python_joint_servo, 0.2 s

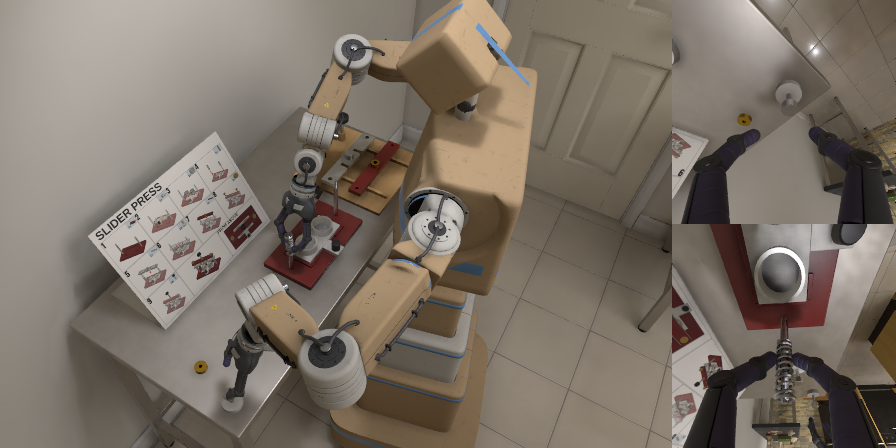R joints 99 -14 -112 81 -46 2 30, 364 122 105, 12 38 -92, -93 35 2, 14, tips 0 -15 145, 0 16 146. L joints 102 77 -115 120 -68 -28 68, 367 489 97, 37 20 -91, -49 87 0, 56, tips 0 37 146, 0 -36 147. Torso joints 572. Base. Camera 3 922 1200, 19 -62 -76, -96 -29 0
right.servo_j([1.735, -0.250, -1.953, 1.412, -0.805, 0.034, 0.518])
right.gripper.move(0.014)
right.move_thumb(0.000, -0.015, 0.145)
right.move_index(0.000, 0.016, 0.146)
left.servo_j([1.784, 1.347, -2.010, 2.091, -1.181, -0.488, 1.191])
left.gripper.move(0.056)
left.move_thumb(0.000, 0.037, 0.146)
left.move_index(0.000, -0.036, 0.147)
torso.move(0.572)
base.move(0.000, 0.000, 0.000)

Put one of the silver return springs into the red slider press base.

right.servo_j([1.665, -0.270, -2.019, 1.372, -0.748, -0.005, 0.491])
right.gripper.move(0.000)
right.move_thumb(0.000, -0.008, 0.142)
right.move_index(0.000, 0.004, 0.142)
left.servo_j([1.787, 1.348, -2.008, 2.094, -1.186, -0.487, 1.194])
left.move_thumb(0.000, 0.038, 0.146)
torso.move(0.571)
